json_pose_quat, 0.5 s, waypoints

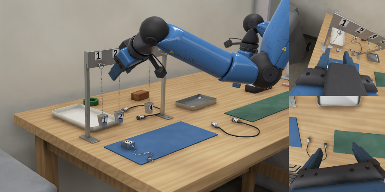R 453 -4 131, 6 11 -99, 29 -95 -9, 94. L 502 545 244, 76 -13 -63, 3 -97 24, 46. Camera -472 1335 542, 71 -65 -29, -67 -74 2
{"right": {"position": [0.453, -0.004, 0.131], "rotation": [0.049, -0.988, -0.144, -0.037], "gripper": 0.094}, "left": {"position": [0.502, 0.545, 0.244], "rotation": [0.100, 0.902, 0.065, 0.416], "gripper": 0.046}}

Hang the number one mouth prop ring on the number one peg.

{"right": {"position": [0.454, -0.004, 0.131]}, "left": {"position": [0.469, 0.544, 0.244], "rotation": [0.102, 0.902, 0.064, 0.416]}}
